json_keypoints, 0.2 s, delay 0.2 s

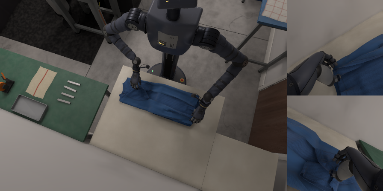R 331 -152 862, 23 25 -94, 97 1 24, 29, tips 15 25 124, 21 69 126, 4 69 125, -13 69 121, -28 71 109. L 441 339 875, 24 -16 -96, -97 -1 -24, 28, tips 15 -25 124, 21 -68 125, 4 -68 125, -13 -69 122, -28 -71 109. Base. Camera 700 133 2196, -22 -16 -96, -35 93 -8
{"right": {"points": [303.3, -182.4, 974.5, 307.7, -152.7, 855.8, 354.8, -152.0, 867.6], "thumb": [15.1, 25.1, 124.3], "index": [20.9, 68.7, 125.5], "middle": [4.2, 68.6, 125.2], "ring": [-12.6, 68.7, 121.2], "little": [-27.7, 70.8, 109.5]}, "left": {"points": [412.0, 358.7, 990.3, 417.5, 338.8, 869.6, 464.2, 339.4, 881.3], "thumb": [14.7, -25.2, 124.1], "index": [21.3, -68.5, 125.2], "middle": [4.2, -68.2, 125.4], "ring": [-12.8, -69.0, 121.8], "little": [-27.8, -70.6, 109.3]}, "base": [0.0, 0.0, 0.000]}

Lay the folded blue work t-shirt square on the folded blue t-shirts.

{"right": {"points": [299.5, -183.7, 986.7, 303.9, -154.0, 868.0, 351.0, -153.3, 879.8], "thumb": [15.1, 25.2, 124.3], "index": [21.1, 69.1, 125.7], "middle": [4.1, 69.2, 125.2], "ring": [-13.0, 68.4, 121.2], "little": [-28.3, 70.6, 109.7]}, "left": {"points": [407.7, 359.9, 1001.3, 413.4, 339.9, 880.8, 459.6, 340.5, 892.2], "thumb": [14.6, -25.1, 124.1], "index": [21.3, -68.8, 125.1], "middle": [4.2, -68.1, 125.4], "ring": [-12.7, -69.1, 121.8]}, "base": [0.1, 0.0, 0.000]}
